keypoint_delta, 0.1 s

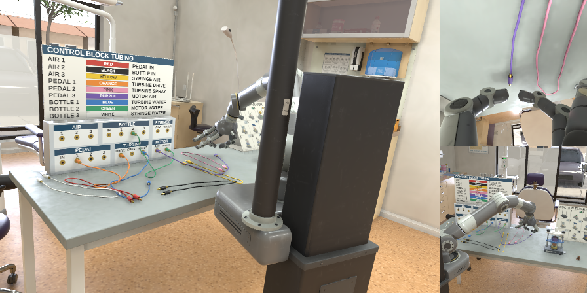R 23 388 1577, -28 90 32, -89 -11 -45, 16, tips 0 -21 158, 30 125 157, 0 19 160, -30 123 158. Base. Camera 1283, 2 24 97, 100 -10 0

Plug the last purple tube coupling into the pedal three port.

R500505500501500503500500504t500500500i500500500m500501500r500503497 B500500500
